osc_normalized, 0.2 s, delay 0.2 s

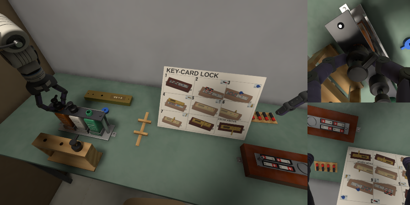R 310 -357 375, 0 0 -100, 0 100 0, 126, tips 0 -74 146, 0 74 147. L 460 428 175, 0 1 -100, 78 -62 0, 26, tips 0 21 146, 0 -22 146. Base. Head 3 49. Camera 94 4 634, 66 3 -75, 5 -100 0

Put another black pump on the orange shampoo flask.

[0.000, 0.000, 0.000, 0.000, 0.000, 0.000, -1.00, 0.000, 0.000, 0.000, 0.000, 0.000, 0.000, -0.007, -0.001, 0.000, -0.002, 0.000, -0.649, 0.81, 0.000, 0.000, 0.000, 0.000, 0.000, 0.000, 0.000, 0.000, 0.000, 0.000, 0.000]
